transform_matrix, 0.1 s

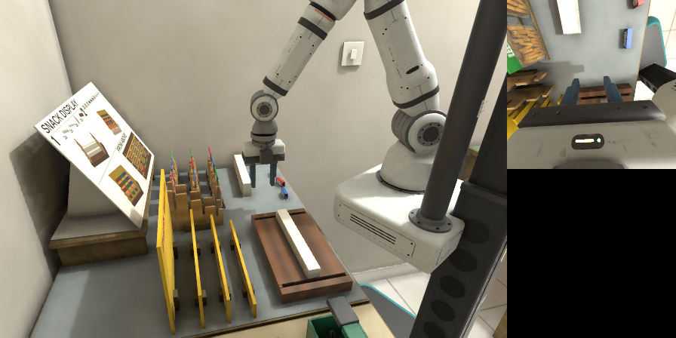R 314 327 97, 0 0 -100, -45 -89 0, 45. Base. Camera -288 836 537, 70 -55 -45, -62 -79 0
matrix: 0.894 -0.448 -0.003 0.314 -0.448 -0.894 0.003 0.327 -0.004 -0.001 -1.000 0.097; gripper: 0.045
base: 0.000 0.000 0.000

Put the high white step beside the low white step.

matrix: 0.890 -0.456 -0.001 0.367 -0.456 -0.890 -0.002 0.309 0.000 0.002 -1.000 0.100; gripper: 0.047
